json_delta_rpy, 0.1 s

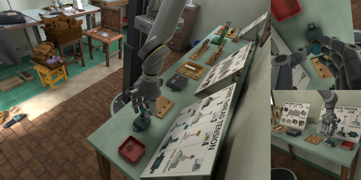R 495 -415 99, 0 0 -100, -99 11 0, 22, tips 0 -22 176, 30 16 177, 0 23 179, -30 18 177. Camera 824 -749 603, -59 48 -65, 58 81 8

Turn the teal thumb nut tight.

{"arm": {"position": {"x": 0.3, "y": -0.1, "z": -0.1}, "rotation": {"roll": 0.1, "pitch": 0.0, "yaw": -9.4}, "grip": 0.04, "middle": {"middle_x": 0.0, "middle_y": 1.6, "middle_z": 0.7}}}
